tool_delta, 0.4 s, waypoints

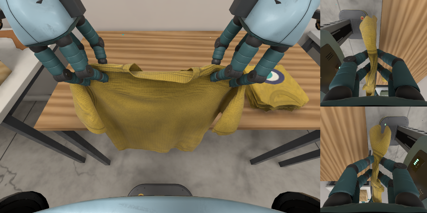R 117 178 190, -21 98 0, 0 0 -100, 0, tips 18 -3 132, 19 11 132, -19 6 132, -19 -7 132. L -120 178 190, 21 98 0, 0 0 100, 0, tips 19 8 131, 19 -8 133, -19 -7 132, -19 8 132. Base. Head 0 56. Camera 501, 0 83 56, 100 0 0

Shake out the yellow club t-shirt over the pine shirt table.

R511483543500500500500t500528481i500459469m500462469r500539468 L508518544t500472482i500541467m500538470r500461469 B500500500 E500500
